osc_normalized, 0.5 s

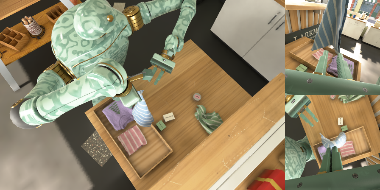R 480 -78 453, 8 30 -95, 97 -26 0, 2. L 439 69 280, 24 -94 -26, -97 -25 0, 22. Base. Camera 648 -203 1011, -25 24 -94, 71 71 -1

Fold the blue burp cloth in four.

[0.023, -0.024, 0.005, -0.010, -0.004, -0.122, 0.98, 0.025, -0.049, 0.005, 0.066, 0.014, -0.032, 0.60, 0.000, 0.000, 0.000]
